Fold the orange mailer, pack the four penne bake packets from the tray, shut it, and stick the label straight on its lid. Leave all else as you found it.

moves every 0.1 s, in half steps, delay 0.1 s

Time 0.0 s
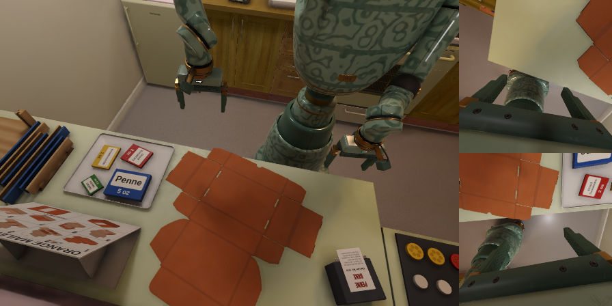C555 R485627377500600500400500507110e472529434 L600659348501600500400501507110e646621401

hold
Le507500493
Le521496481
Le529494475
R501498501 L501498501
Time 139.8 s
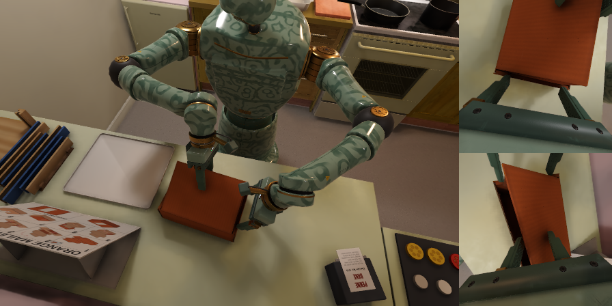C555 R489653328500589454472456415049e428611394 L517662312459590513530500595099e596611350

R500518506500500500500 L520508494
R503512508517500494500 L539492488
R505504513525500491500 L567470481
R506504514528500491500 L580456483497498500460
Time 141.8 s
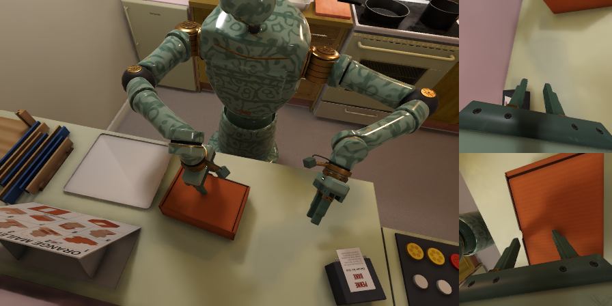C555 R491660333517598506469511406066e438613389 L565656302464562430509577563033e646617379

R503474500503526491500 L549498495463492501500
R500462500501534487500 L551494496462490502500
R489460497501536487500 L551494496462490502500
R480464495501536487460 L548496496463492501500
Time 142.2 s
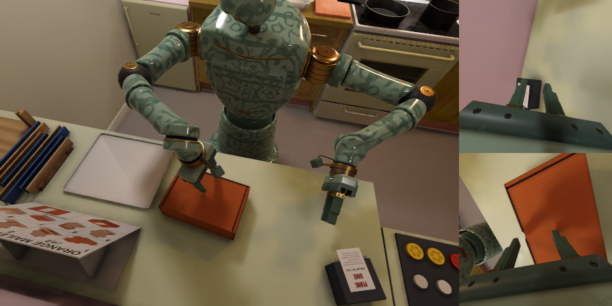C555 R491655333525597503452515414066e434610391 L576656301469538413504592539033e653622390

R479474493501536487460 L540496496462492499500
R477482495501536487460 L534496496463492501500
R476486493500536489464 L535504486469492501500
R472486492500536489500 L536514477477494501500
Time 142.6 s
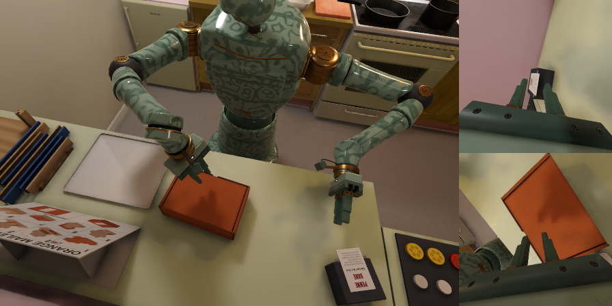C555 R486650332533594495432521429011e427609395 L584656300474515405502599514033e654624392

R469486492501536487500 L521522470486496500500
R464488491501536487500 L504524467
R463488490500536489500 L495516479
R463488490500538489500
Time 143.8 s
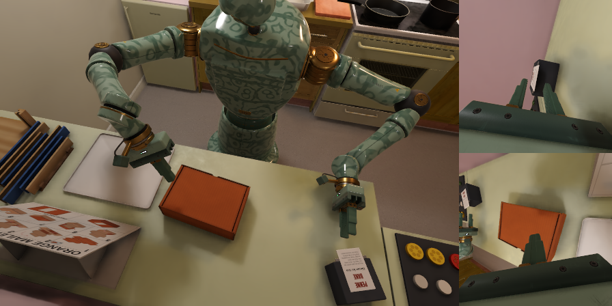C555 R466643325541585468409540488000e411608408 L588661294476507403502600506033e652626388

hold
L500500500
hold
R500498503
L497502489
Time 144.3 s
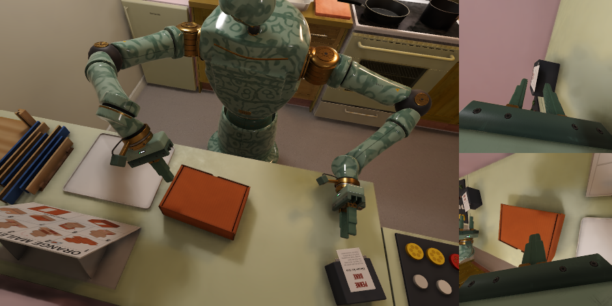C555 R466643325541585467409540490000e411608408 L588661293476506403502600506033e652626387

L492506468
L488508452
L486506451
L489502465
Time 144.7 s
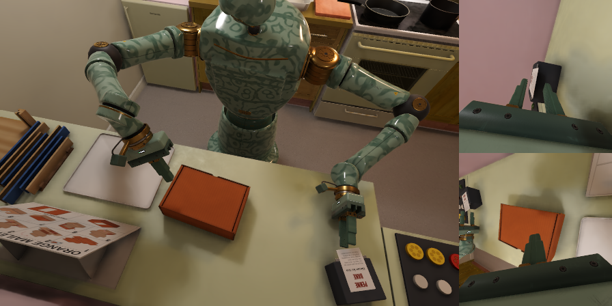C555 R466643325541585467409540490000e411608409 L585662285476506403502600506033e647627381

hold
L501498499
hold
L500498500500500500495
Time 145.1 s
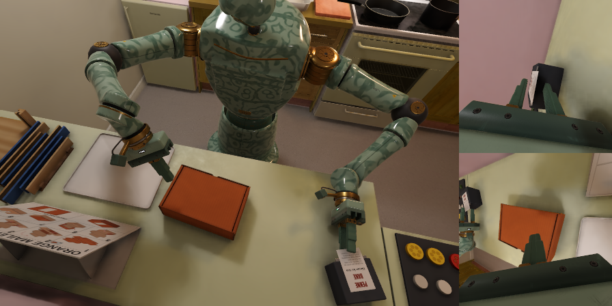C555 R466643325541585467409540489000e411608409 L585663283476507403502600506033e646628380

L500498500
hold
L501498501500500500495
hold
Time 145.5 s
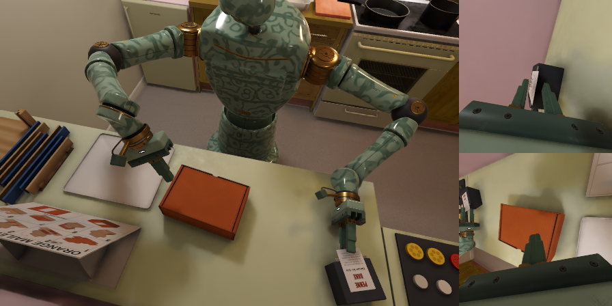C555 R466643325541585467409540489000e411608409 L585663283476507403502600506023e646628380

L500498503500500500495
hold
L500498500500500500495
hold
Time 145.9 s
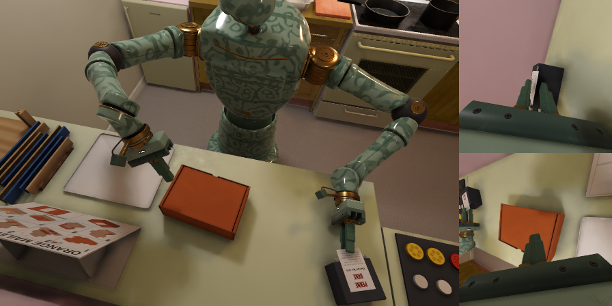C555 R466643325541585467409540489000e411608409 L585663283476507403502600506013e646628380

L500498500500500500496
L500498503
L500498503500500500497
hold
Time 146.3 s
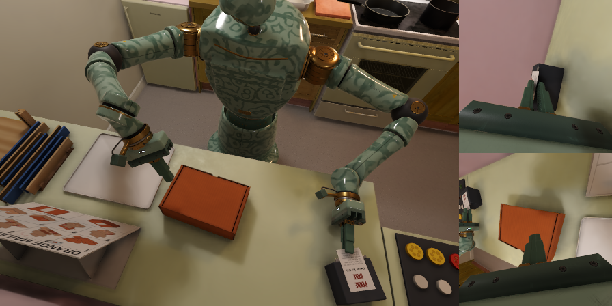C555 R466643325541585467409540489000e411608409 L585662283476507403502600506002e646628380

L501500501500500500497
hold
hold
hold
hold
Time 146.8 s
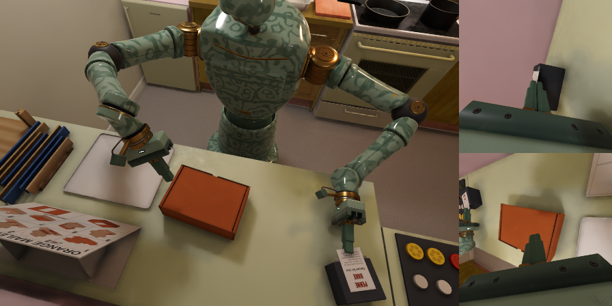C555 R466643325541585467409540489000e411608409 L585662283476506403502600506000e646628380

hold
R500498500
hold
hold
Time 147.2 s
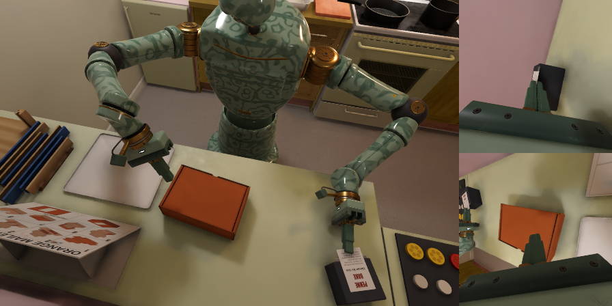C555 R466643325541585467409540489000e411608409 L585662283476506403502600506000e646628380

hold
L501482501
L497458503
L485432507
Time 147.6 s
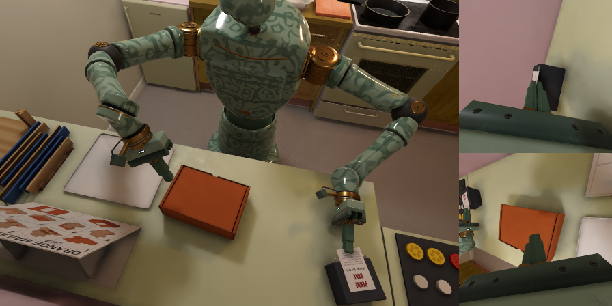C555 R466643325541585467409540489000e411608409 L585661283476506403502600506000e647627380

L468422516
L448428525
L434438531e488480480
L424454536500504500500
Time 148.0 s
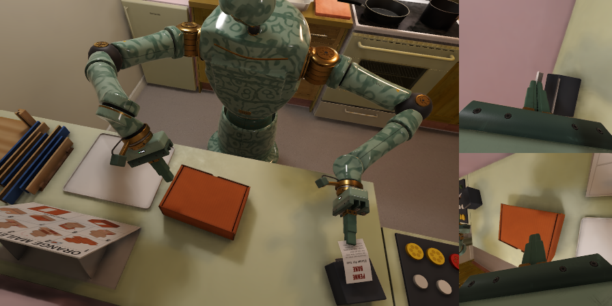C555 R466643325541585467409540489000e411608409 L577645287476507403502600507000e647623380

L416468539500508500500
L412486543501512499500
L409494543501516499500
L409500543503518500500e465496464
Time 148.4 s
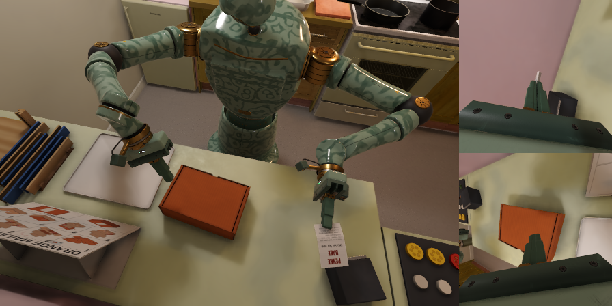C555 R466643325541585467409540489000e411608409 L562640294472508404503600507000e642622374

L409500543503518500500e460496461
L409498543501516499500e455498460
L409500543501516499500e452502460
L408500545501518499500e447500460
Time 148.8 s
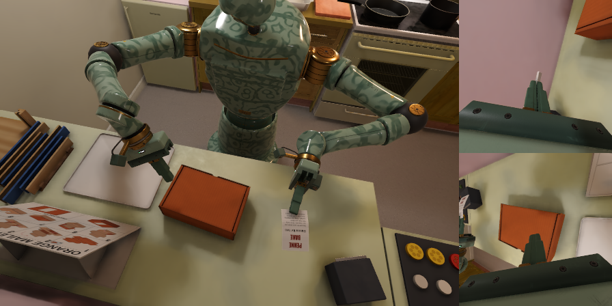C555 R466643325541585467409540489000e411607409 L540640303459510409505600508000e631622364

L409500546503518500500e445502462
L410500544503518500500e443502465
L410500544501516499500e437502465
L410500544503516497500e433500466
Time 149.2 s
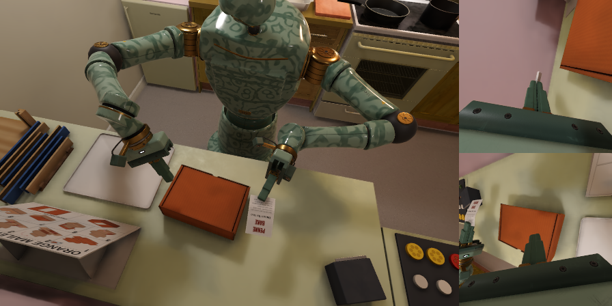C555 R466643325541585467409540489000e411608409 L521640312448511415506599509000e619622356

L409500546504518498500e431502470
L412504543503516500500e427506475
L413512544500512500500e422512478
L415524543500508500500e413524481
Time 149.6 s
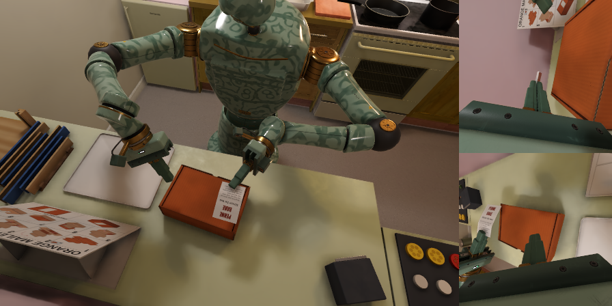C555 R466643325541585467409540489000e411608409 L502641321439514422509599511000e604623351

L422532539e413532486
L438530530
L458518524
L479508513
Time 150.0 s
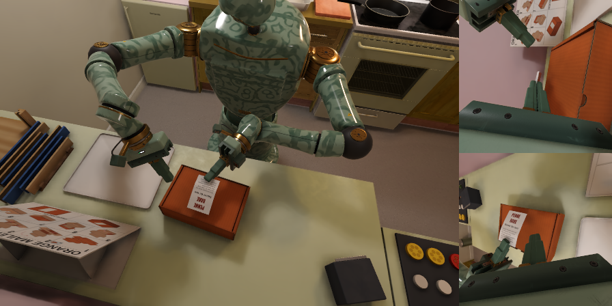C555 R466643325541585467409540489000e411608409 L487647328437514423509599511000e589630349

hold
hold
hold
R511502494503506500500 L504514507500496500500
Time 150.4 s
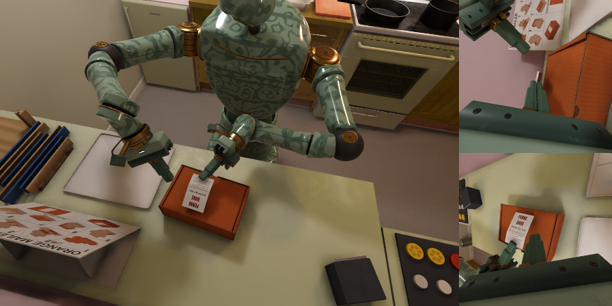C555 R466643325541585467409540489000e411608409 L485648329437514423509599511000e588630349

R522508485506512500500 L507530513500492500500
R533512477510518501500 L507536515500492500500
R540512469513520501500 L506530514
R545514468514522500500 L502518510e496510502
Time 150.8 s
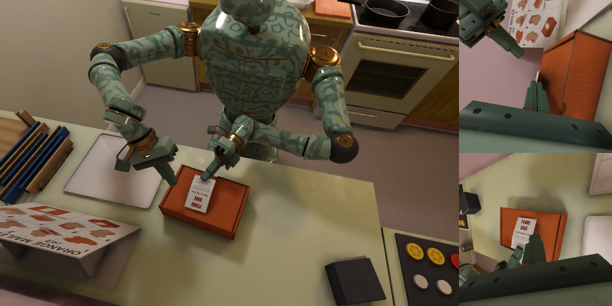C555 R471645322538587468408540500000e418606403 L486654331441514421508599511000e586637350

R545516468513524501500 L502506504
R542516471513524501500
R540516472513522501500
R533530477510518501500
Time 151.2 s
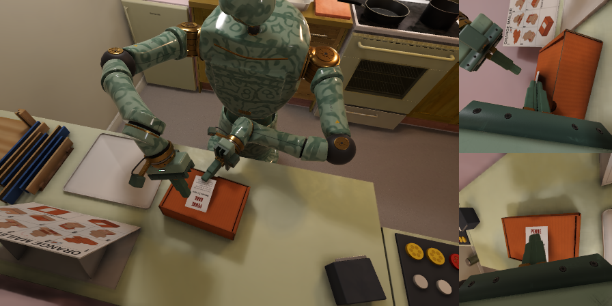C555 R479648316533590470410539517000e426605396 L487656332441514420508599511000e586637350

R525542482506512500500
R511542491
R504536498500502500500
R501530501
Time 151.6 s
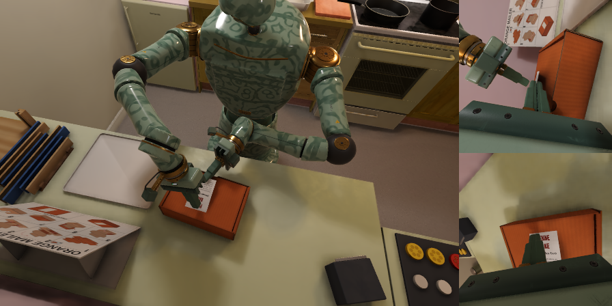C555 R484656312530591473412538528000e433608392 L487656332441514420508599511000e586637350

R500526503
R499516501
hold
hold
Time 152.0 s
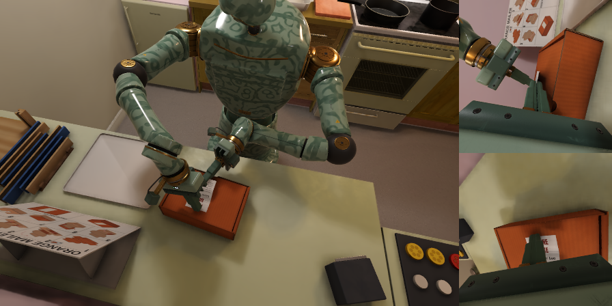C555 R484660312530591472412538528000e433610392 L487656332441514420508599511000e586637350

L502494504499500499513
L503488506
L516488518
L529488530500502500500
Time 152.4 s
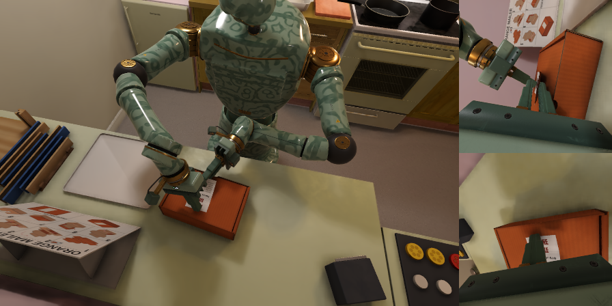C555 R484660312530591472412538528000e433610392 L487654333441514420509599511013e587637350

L543488522501514499500
L550488503504526496500e592438502
L553486487508532494500
R499506501 L556480479510534493500
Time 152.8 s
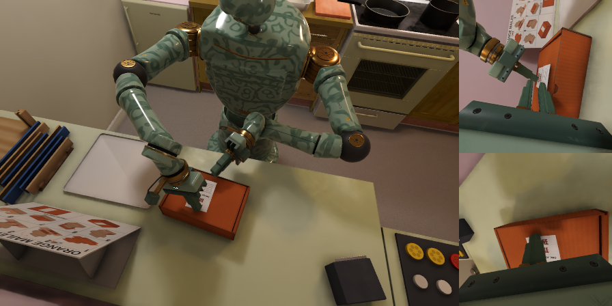C555 R484660312530591472412538528000e433610392 L496652336432517429512599511013e603627351

R499492501 L563470466508532488500
R500476506 L568460455508530486500
R508470530 L570452450510528484500e589406557
R518478551 L571448449510526484500e564398558
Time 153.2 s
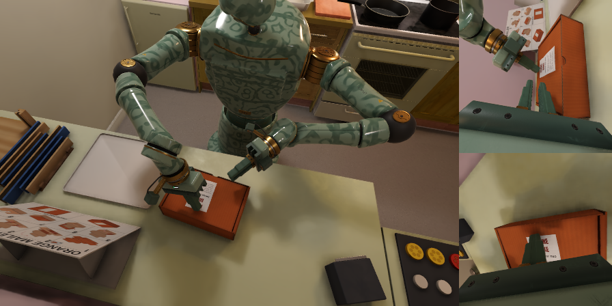C555 R484659312530591472412538528000e433609392 L508647329421526444522597514013e621615358

R514506541e480488512 L570450450511526486500e534382557
R506530517 L567448450510524487500
R500530503 L551454461507518490500e490400540
R499516501 L535468472504512493500e492448523
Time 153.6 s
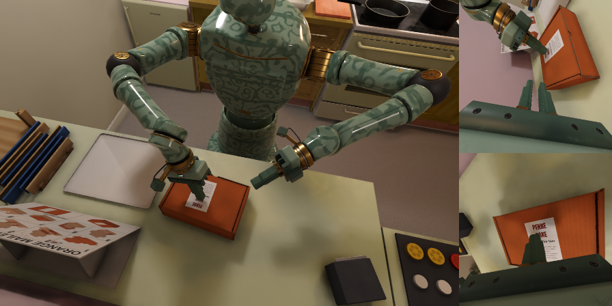C555 R487660319530591472412538528000e428608395 L524636317415538463535592514013e630588371

R499498501 L522488485504508493500e497482509
R499484501 L510496493e500496503
R506472517 L501500499500500497500e500500500
R518472548
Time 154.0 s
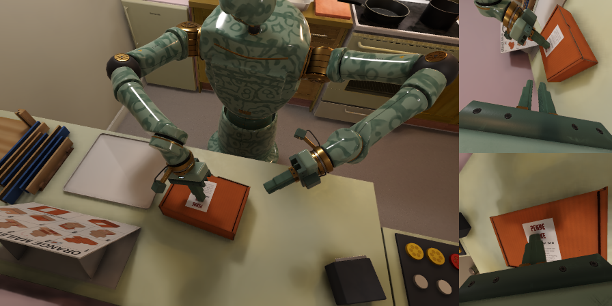C555 R487659319530591472412538528000e428606395 L528633314415542468539591515013e630586373

R520490555
R511522532
R503536508
R500524500
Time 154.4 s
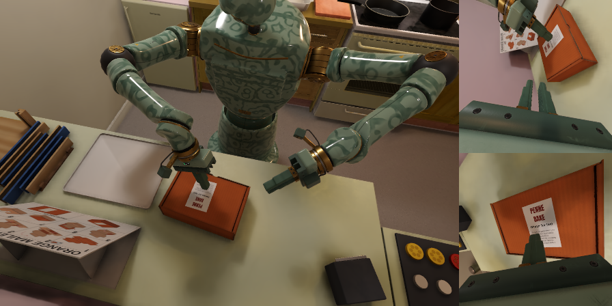C555 R489658327530591471412538528000e425605398 L528633315415542467540591514013e630586373

R499494501
R497470503 L500498503
R483444515500500500540
R460430533500500500540
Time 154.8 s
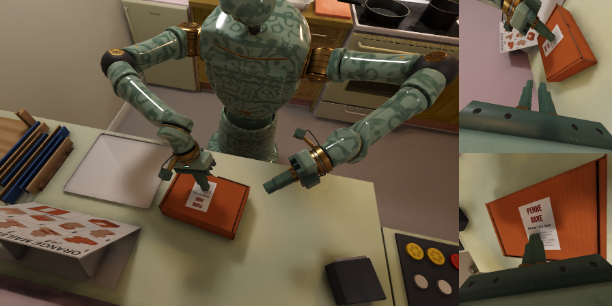C555 R489657327530591472412538528000e423603399 L528633314415542467540591514013e629586373

R439434549500500500540
R428442555500500500528e442470564
R423448557e444476568
R422448561e448480569
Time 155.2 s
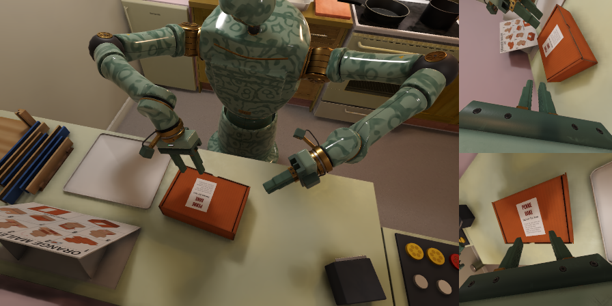C555 R478645335530591471412538528056e415598408 L528633315415542467540591514013e630586373

R432456554
R447466541
R468478525
R488490513501498501500
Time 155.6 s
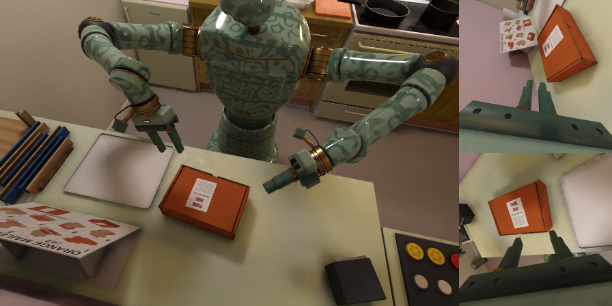C555 R464636346530591471412538528056e405596421 L528633315415542467540591514013e630586373

hold
hold
hold
hold
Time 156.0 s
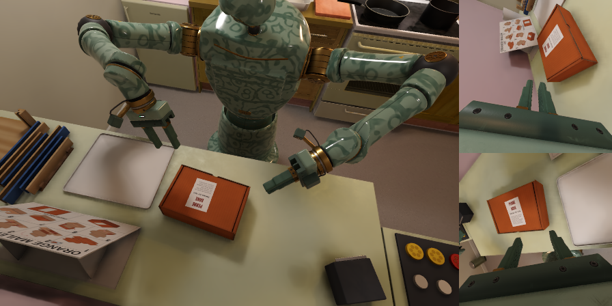C555 R462635347530591472411537528056e404595422 L528633315415542467540591514013e629586373

hold
hold
hold
hold
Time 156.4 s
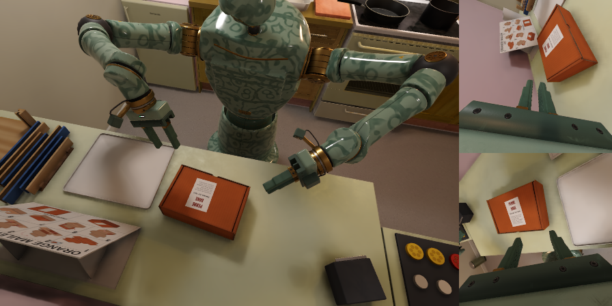C555 R462635347530591472411537528056e404595422 L528633315415542467540591514013e629586373

hold
hold
hold
hold
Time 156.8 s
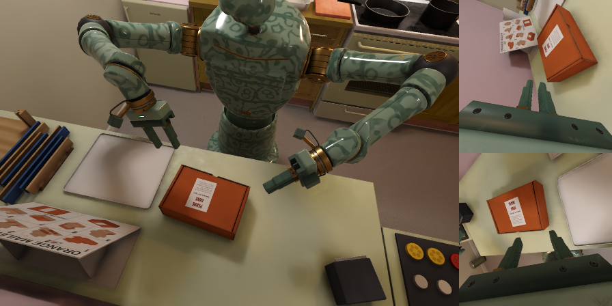C555 R462635347530591472411537528056e404595422 L528633315415542467540591514013e629586373

done
